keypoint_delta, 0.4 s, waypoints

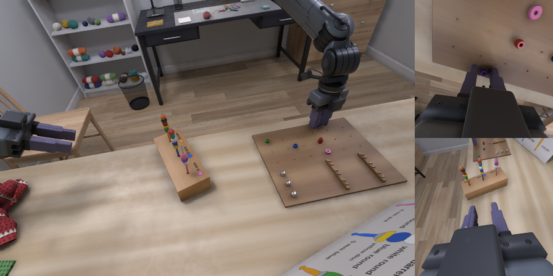R -360 321 348, 83 52 19, 22 0 -98, 30. L 313 491 529, 0 100 0, -95 0 -31, 29. Base. Camera 512, -7 70 71, 99 10 0

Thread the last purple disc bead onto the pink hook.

L500500500527500508472500490 B500500500
